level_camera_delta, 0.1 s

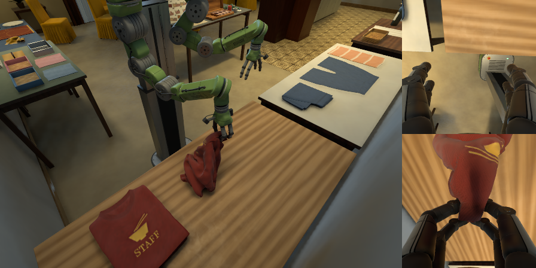R 93 660 630, 10 99 -12, -44 15 89, 4, tips 19 -11 144, 18 10 144, -18 8 143, -18 -8 143. L 306 606 1140, 0 100 0, -72 0 -69, 126, tips 18 74 147, 18 -74 147, -18 -74 147, -18 74 147. Base. Camera 1694, -1 71 70, 100 2 0

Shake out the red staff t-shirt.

R501481512496484500496t499528483i500462474m500465475r500536475 L500500500500500500500 B500500500
